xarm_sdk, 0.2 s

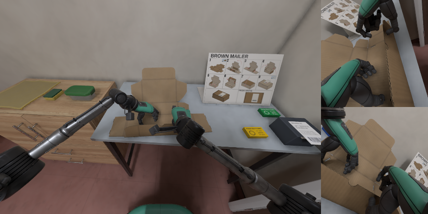R 481 -68 61, 33 0 -94, 94 0 33, 28, tips 17 18 106, 16 78 108, 6 44 74, -10 40 66, -22 39 60. L 519 64 17, 1 0 -100, -43 90 0, 61, tips 16 -11 124, 22 -85 125, 4 -87 125, -12 -86 122, -27 -84 111. Base. Head 0 34. Camera 155 0 468, 72 0 -69, 0 -100 0
right.set_servo_cartesian([481.1, -68.1, 61.3, 160.5, 0.1, 89.8])
right.set_gripper_position(248)
right.move_thumb(16.7, 17.8, 106.2)
right.move_index(16.2, 78.1, 107.7)
right.move_middle(6.2, 43.6, 74.1)
right.move_ring(-9.7, 40.2, 66.1)
right.move_little(-21.6, 39.0, 59.6)
left.set_servo_cartesian([518.6, 64.1, 17.1, -179.7, 0.3, -154.7])
left.set_gripper_position(536)
left.move_thumb(16.2, -10.5, 124.3)
left.move_index(21.5, -85.3, 125.3)
left.move_middle(3.7, -86.8, 125.1)
left.move_ring(-12.3, -85.7, 121.5)
left.move_little(-26.6, -84.0, 110.6)
base.move(0.0, 0.0, 0.0)
head.move(-0.1, 34.4)

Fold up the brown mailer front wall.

right.set_servo_cartesian([456.9, -90.5, 51.6, 166.6, 0.1, 89.8])
right.set_gripper_position(240)
right.move_thumb(16.2, 17.9, 105.7)
right.move_index(15.8, 78.9, 108.0)
right.move_middle(6.5, 43.6, 74.8)
right.move_ring(-9.6, 40.3, 66.6)
right.move_little(-21.2, 39.0, 59.9)
left.set_servo_cartesian([516.9, 66.0, 2.9, -180.0, -0.3, -155.1])
left.set_gripper_position(527)
left.move_thumb(12.7, -10.5, 124.3)
left.move_index(21.0, -84.5, 125.2)
left.move_middle(4.6, -87.1, 126.0)
left.move_ring(-12.4, -85.5, 121.5)
left.move_little(-27.6, -88.1, 109.6)
base.move(-0.1, 0.0, 0.0)
